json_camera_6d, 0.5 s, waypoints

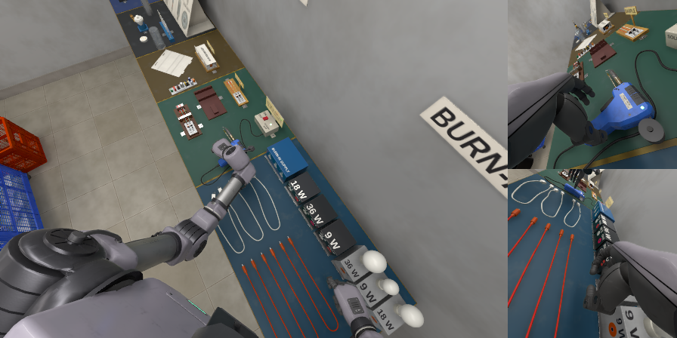R 278 432 682, 0 31 95, -14 -94 31, 10, tips 15 29 109, 22 64 110, 5 44 74, -11 40 66, -27 38 59. L -127 -77 912, -7 28 96, 60 78 -19, 67, tips 15 -7 124, 25 -94 126, 5 -84 126, -14 -84 122, -36 -85 110. Base. Camera 885, 0 -36 -93
{"right": {"position": [0.278, 0.432, 0.682], "rotation": [-0.991, 0.128, -0.046, -0.136, -0.941, 0.311], "gripper": 0.010, "thumb": [0.015, 0.029, 0.109], "index": [0.022, 0.064, 0.110], "middle": [0.005, 0.044, 0.074], "ring": [-0.011, 0.040, 0.066], "little": [-0.027, 0.038, 0.059]}, "left": {"position": [-0.127, -0.077, 0.912], "rotation": [0.799, -0.560, 0.221, 0.598, 0.779, -0.188], "gripper": 0.067, "thumb": [0.015, -0.007, 0.124], "index": [0.025, -0.094, 0.126], "middle": [0.005, -0.084, 0.126], "ring": [-0.014, -0.084, 0.122], "little": [-0.036, -0.085, 0.110]}, "base": [0.000, 0.000, 0.000]}

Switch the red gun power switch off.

{"right": {"position": [0.278, 0.432, 0.682], "rotation": [-0.991, 0.127, -0.046, -0.135, -0.941, 0.312], "gripper": 0.010, "thumb": [0.015, 0.029, 0.108], "index": [0.022, 0.064, 0.110], "middle": [0.005, 0.044, 0.074], "ring": [-0.011, 0.040, 0.065], "little": [-0.027, 0.038, 0.059]}, "left": {"position": [-0.127, -0.092, 0.871], "rotation": [0.799, -0.560, 0.220, 0.584, 0.810, -0.059], "gripper": 0.071, "thumb": [0.015, -0.004, 0.124], "index": [0.025, -0.092, 0.126], "middle": [0.005, -0.089, 0.125], "ring": [-0.015, -0.088, 0.122], "little": [-0.036, -0.086, 0.110]}, "base": [0.000, 0.000, 0.000]}
